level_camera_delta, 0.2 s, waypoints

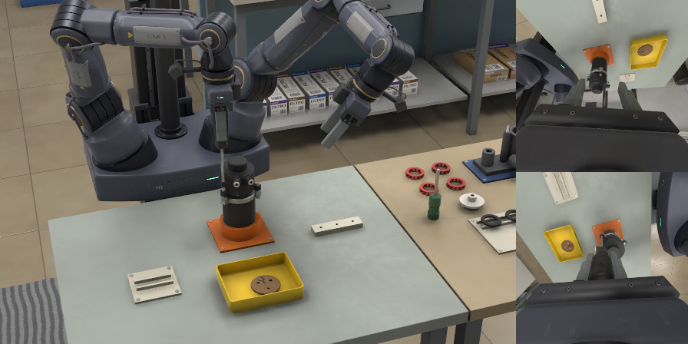R -97 856 1579, 0 100 0, -13 0 99, 29. L 133 877 1594, -57 82 3, -5 0 -100, 61. Base. Camera 1146, -1 52 85, 100 2 0

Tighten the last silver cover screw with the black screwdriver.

R500500500500445500490 L500500500 B500500500
